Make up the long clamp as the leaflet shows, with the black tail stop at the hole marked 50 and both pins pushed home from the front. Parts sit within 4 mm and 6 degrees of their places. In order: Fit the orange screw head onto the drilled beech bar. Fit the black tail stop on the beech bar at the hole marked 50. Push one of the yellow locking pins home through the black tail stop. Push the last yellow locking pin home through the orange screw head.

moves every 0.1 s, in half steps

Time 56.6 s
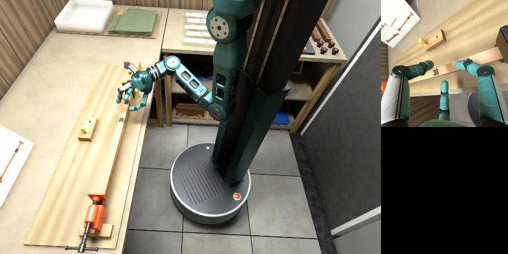C552 R441679418441575469559566547052t500465652i530517652m470517653e538668410

R380494424525458452500
R379496425525462452500
R386496426526466453500
R395498431526470456500
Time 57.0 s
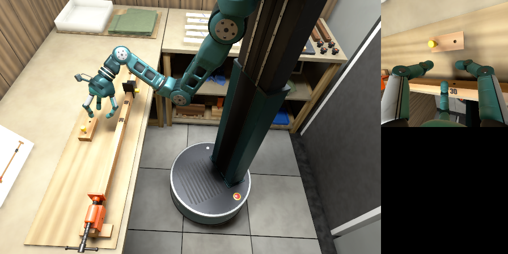C552 R418679403480594474560533573052t500465652i530517652m470517653e498660419

R411498441525474461500
R428498451521478468500
R457498469513486480500
R485500487
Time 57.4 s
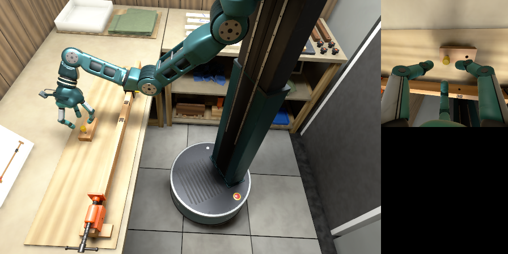C552 R403679393506599488553507584052t500465652i530517652m470517653e472642414

hold
hold
hold
hold
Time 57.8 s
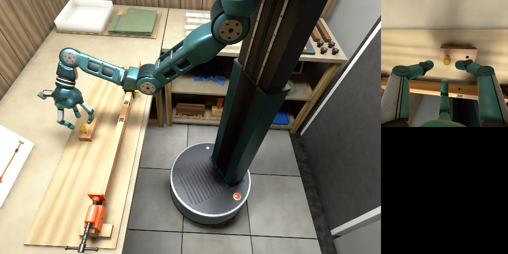C552 R403679393506599488553507585052t500465652i530517652m470517653e472642414

hold
hold
R499520504500498500500t500505500i496497500m505497500
R497540506
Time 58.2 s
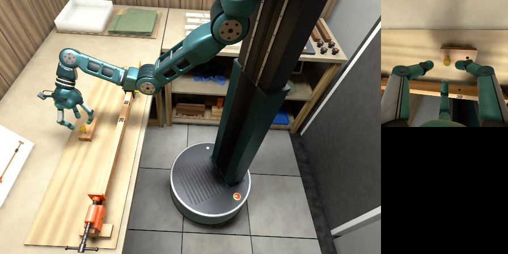C552 R403681393506599488552507585050t500467652i529517652m471517653e472642414

R497548503t500505500i496498500
R497542500t500505500i496497500m505497500
R500530500t500505500i496498500m505497500
R500516500t500505500i496497500m505497500
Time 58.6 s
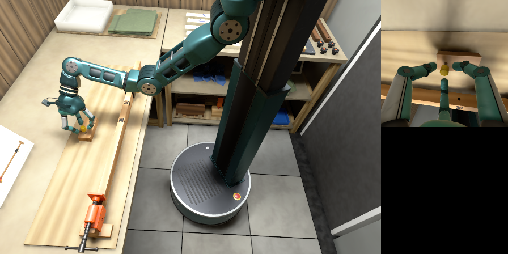C552 R403689394507599488552507585037t500474652i523514652m477513653e473643414

R500506500t500505500i496497500m505497500
Rt500505500i496497500m505497500
Rt500505500i496497500m505497500
Rt500505500i496497500m505497500
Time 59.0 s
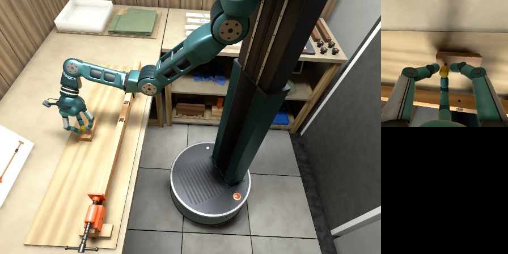C552 R403690394507599488552507585024t500480652i519511653m483510653e473643414

Rt500505500i495497500m505497500
Rt500505500i495497500m505497500
Rt500503500i498499500m503498500
Rt500508496i489494494m511494493
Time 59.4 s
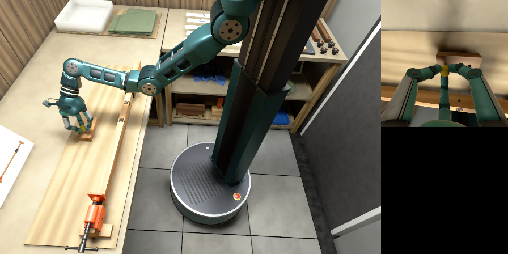C552 R403690394507599488552507585017t500484653i515509653m487508654e473643414

Rt500516491i479488486m521488485
Rt500522487i472484480m528484479
Rm527485480
Rt500520488
hold
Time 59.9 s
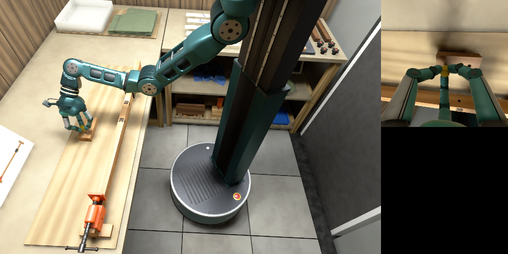C552 R403690394507599488552507585013t500486652i514508652m488507652e473643414

hold
R500492500
R500482500
R500474500
R501466499
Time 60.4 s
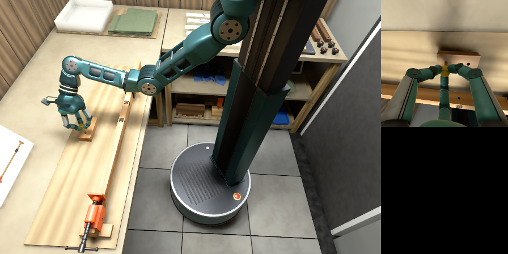C552 R403687394506599488552507585013t500486652i514508652m488507652e473643414

R500458500
R504452496501500501500
R519458476508496510500
R537468453515492519500
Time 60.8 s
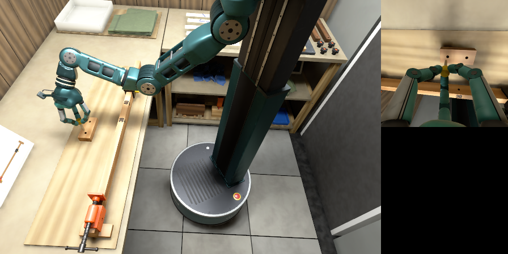C552 R404678392503599490551507586013t500486652i514508652m488507652e473643412

R555478431522490526500
R567484418527490533500
R578490409527488538500
R585492404527486541500
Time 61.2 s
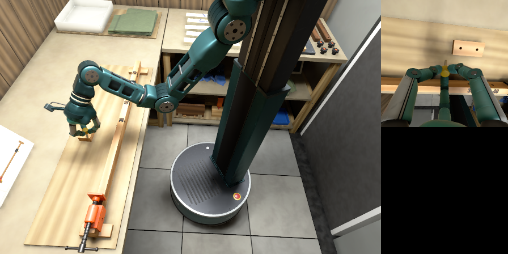C552 R417674376480598507543502590013t500486652i514508652m488507652e489655401

R591496399529484543500
R594500399529484543500
R597504399528482544500
R597508399528480544500
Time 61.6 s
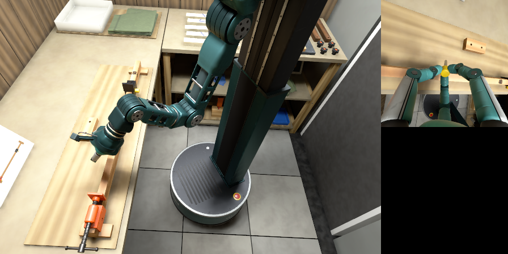C552 R436673355448583522532495595013t500486652i514508652m488507652e512663393

R594514402526478545500
R593522404525476544500
R587530404523476543500
R578536406522474544500
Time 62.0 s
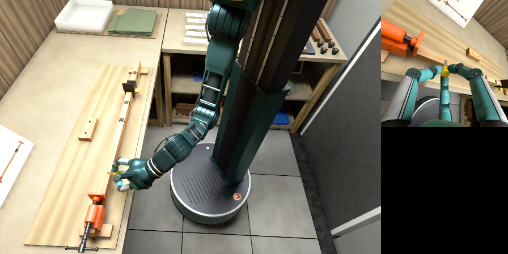C552 R455677334421556525520485597013t500486652i514508652m488507652e527666394

R564540409520474543500m526486481
R548544414520474540500
R524542420519474536500
R504540428517474535500
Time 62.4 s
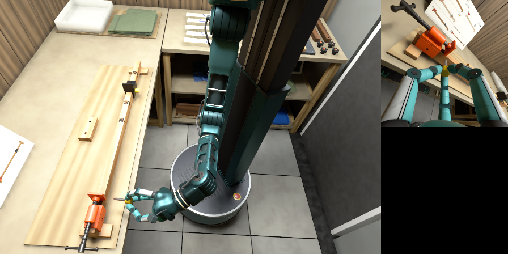C552 R465685315405526515508474596013t500486652i514508652m488507652e531665389

R486534441514478529500
R477528457512482522500
R482516478508488512500
R493506493
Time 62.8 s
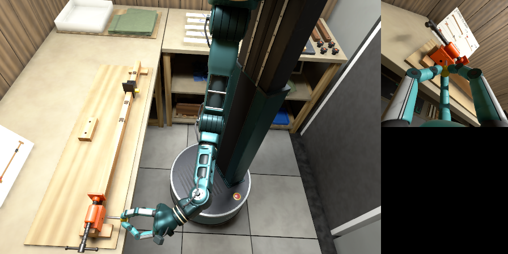C552 R462690305400509503500466594013t500486652i514508652m488507652e529663383

hold
hold
hold
hold
R499510501e500510500
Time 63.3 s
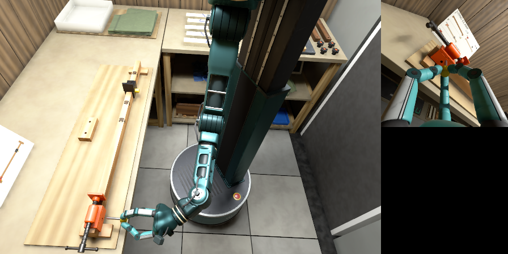C552 R462690305400509503500466594013t500486652i514508652m488507652e529663383

R500524500i473485480m526486481e499524499
R500534500m526486481e500534497
R500528500m526486481e500532500
R500516500m526486481e500518500
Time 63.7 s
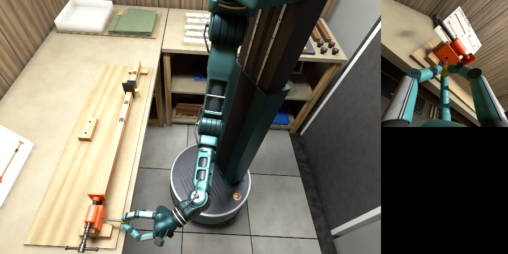C552 R462696305400509503500466594013t500486652i514508652m488507652e529669383

Rm526486481
Rm526487481
Rm526487481
Rm526487481
Rm526487481
R496498502m526487481
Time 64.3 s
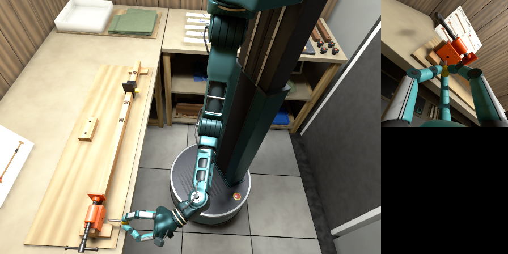C552 R462697305400509503500466594013t500486652i514508652m488507652e529669383

R492498503500498503500m526487481
R489498503500496503500i473485480m526487482
R489498503500496503500m526487482
R487496502500498503500m526487482
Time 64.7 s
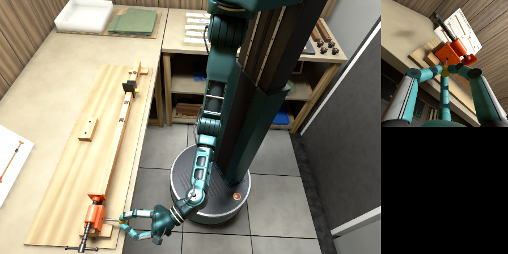C552 R459696306400507501498466594013t500486652i514508652m488507652e529670385

R489498501500498503500m526487482
R489500501m526487482
R489500501m526487482
R489500501m526487482
